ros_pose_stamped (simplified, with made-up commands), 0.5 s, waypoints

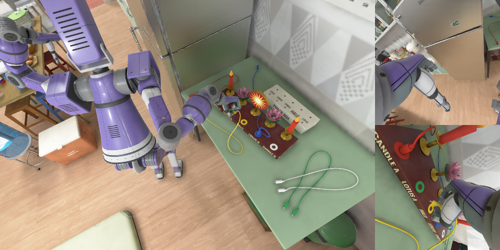R -33 -596 88, -54 -31 -79, 62 -77 -12, 2, tips 19 34 106, 18 58 108, 6 45 63, -10 43 56. L 267 217 429, 0 0 -100, -82 57 0, 96, tips 15 12 123, 21 -106 124, 4 -106 125, -13 -107 122. Base. Camera -556 -434 924, 51 11 -85, -8 -98 -17
right_pose: {position: {x: -0.0329, y: -0.5958, z: 0.0880}, orientation: {x: 0.884, y: 0.334, z: -0.323, w: 0.053}}
right_gripper: {position: 0.0024}
right_thumb: {thumb_x: 0.0188, thumb_y: 0.0339, thumb_z: 0.1057}
right_index: {index_x: 0.0183, index_y: 0.0578, index_z: 0.1079}
right_middle: {middle_x: 0.0064, middle_y: 0.0449, middle_z: 0.0626}
right_ring: {ring_x: -0.0100, ring_y: 0.0428, ring_z: 0.0556}
left_pose: {position: {x: 0.2674, y: 0.2173, z: 0.4292}, orientation: {x: -0.463, y: 0.886, z: -0.002, w: 0.000}}
left_gripper: {position: 0.0960}
left_thumb: {thumb_x: 0.0151, thumb_y: 0.0121, thumb_z: 0.1231}
left_index: {index_x: 0.0211, index_y: -0.1057, index_z: 0.1242}
left_middle: {middle_x: 0.0040, middle_y: -0.1062, middle_z: 0.1253}
left_ring: {ring_x: -0.0125, ring_y: -0.1069, ring_z: 0.1215}
base: {forward: 0.0000, left: 0.0000, turn_left: 0.000}

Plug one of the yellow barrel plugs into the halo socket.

right_pose: {position: {x: -0.0618, y: -0.6290, z: 0.1075}, orientation: {x: 0.810, y: 0.326, z: -0.471, w: 0.126}}
right_gripper: {position: 0.0000}
right_thumb: {thumb_x: 0.0196, thumb_y: 0.0389, thumb_z: 0.1029}
right_index: {index_x: 0.0193, index_y: 0.0518, index_z: 0.1049}
right_middle: {middle_x: 0.0064, middle_y: 0.0449, middle_z: 0.0625}
right_ring: {ring_x: -0.0100, ring_y: 0.0428, ring_z: 0.0555}
base: {forward: 0.0000, left: -0.0001, turn_left: 0.000}
